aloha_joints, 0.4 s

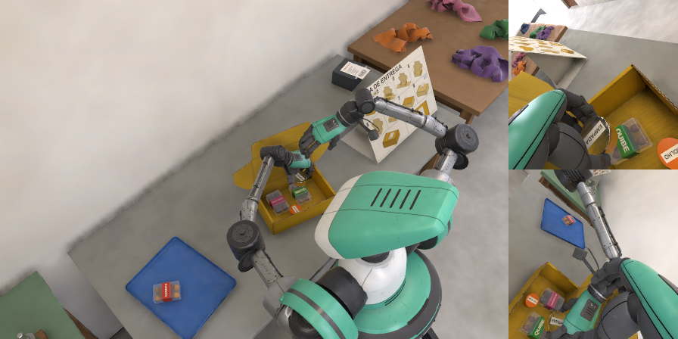R joints 65 84 -28 125 116 -71 -30, 404 -223 317, 24 4 -97, 34 93 13, 73, tips 15 2 124, 21 91 125, 4 91 126, -13 91 122, -27 93 108. L joints 91 -6 -86 58 107 -62 -54, 477 -218 119, 9 -3 -100, 33 94 0, 48, tips 14 -14 124, 21 -77 126, 4 -76 126, -13 -71 122, -27 -72 109. Torso joints 232. Base. Camera -154 502 1378, 48 -39 -78, -70 -71 -7
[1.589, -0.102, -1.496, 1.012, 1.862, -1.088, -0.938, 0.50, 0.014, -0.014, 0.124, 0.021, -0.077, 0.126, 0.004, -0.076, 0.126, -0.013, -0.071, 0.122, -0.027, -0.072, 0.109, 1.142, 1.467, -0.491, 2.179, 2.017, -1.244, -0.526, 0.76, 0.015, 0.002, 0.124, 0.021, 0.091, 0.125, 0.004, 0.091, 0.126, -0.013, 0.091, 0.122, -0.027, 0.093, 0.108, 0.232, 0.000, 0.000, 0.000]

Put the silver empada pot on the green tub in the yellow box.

[1.549, -0.106, -1.507, 1.000, 1.842, -1.066, -0.958, 0.34, 0.015, -0.022, 0.123, 0.021, -0.074, 0.125, 0.004, -0.072, 0.125, -0.013, -0.071, 0.122, -0.027, -0.072, 0.109, 1.142, 1.465, -0.491, 2.178, 2.016, -1.245, -0.525, 0.76, 0.015, 0.003, 0.124, 0.021, 0.091, 0.125, 0.004, 0.091, 0.126, -0.013, 0.091, 0.122, -0.027, 0.093, 0.108, 0.232, 0.000, 0.000, 0.000]
